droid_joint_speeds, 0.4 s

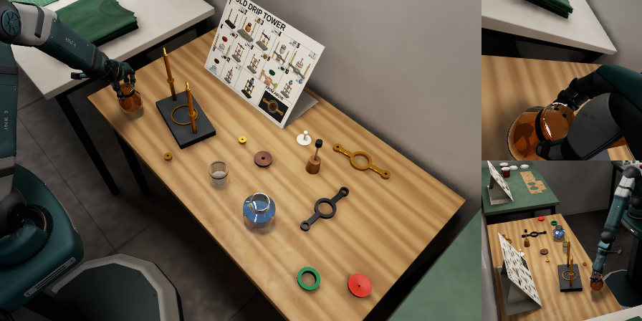R joints -35 37 111 -5 0, 515 340 113, 0 0 -100, 82 58 1, 44, tips 16 16 124, 24 75 125, 6 75 125. Torso joints 588. Base. Camera 185 -549 966, 39 41 -82, 72 -69 0

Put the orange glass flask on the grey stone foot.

[0.42, -0.19, 0.23, -0.04, 0.02, 0.70, 0.000, 0.000, 0.000, 0.000, 0.000, 0.000, 0.000, 0.000, 0.000, 0.000, 0.000, 0.000, 0.000]
